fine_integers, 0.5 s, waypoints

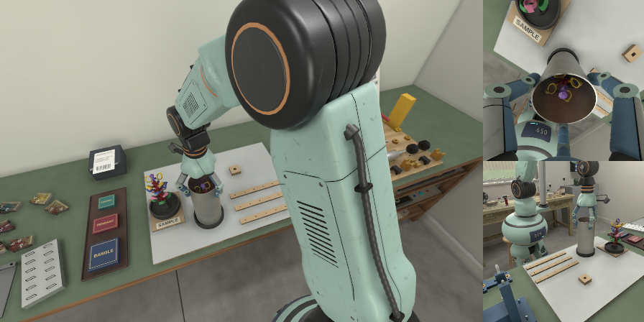R 443 16 183, 1 -1 -100, -12 -99 1, 81, tips 0 -48 146, 42 24 146, -42 24 146. Base. Camera 36 164 736, 56 -40 -73, -58 -82 0
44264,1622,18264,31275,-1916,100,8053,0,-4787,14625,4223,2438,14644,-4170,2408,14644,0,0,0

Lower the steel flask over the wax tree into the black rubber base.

44208,1515,16895,31271,-1925,59,6532,0,-2275,14018,532,245,13237,-560,316,13231,1,-5,0
